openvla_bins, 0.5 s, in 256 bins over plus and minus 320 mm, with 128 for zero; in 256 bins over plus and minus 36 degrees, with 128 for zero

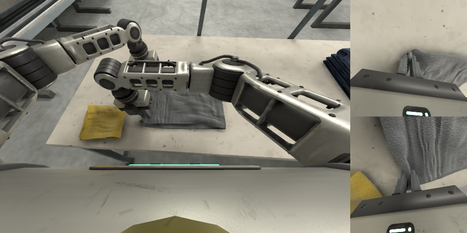R -118 -6 472, 21 48 85, 98 -4 -21, 12. L -108 -187 568, 21 47 86, 98 -6 -21, 9. Base. Head 0 62. Camera 1231, 0 -47 -88

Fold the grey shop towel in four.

131 125 122 130 122 130 14 131 125 122 128 122 132 12 128 128 128 128 128
